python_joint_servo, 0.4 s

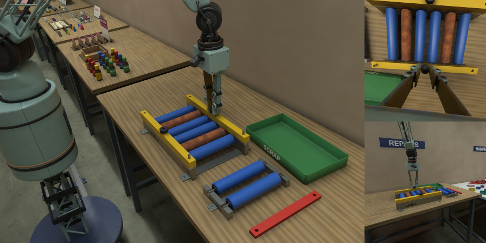R joints 35 43 107 0 30 148, 642 -430 114, 0 0 -100, 7 100 0, 31. Torso joints 244. Base. Camera 71 -1301 715, 37 76 -54, 86 -49 -10
arm.servo_j([0.615, 0.748, 1.873, 0.009, 0.520, 2.591])
arm.gripper.move(0.031)
torso.move(0.244)
base.move(0.000, 0.000, 0.000)

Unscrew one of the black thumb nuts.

arm.servo_j([0.612, 0.748, 1.873, -0.005, 0.520, 1.949])
arm.gripper.move(0.000)
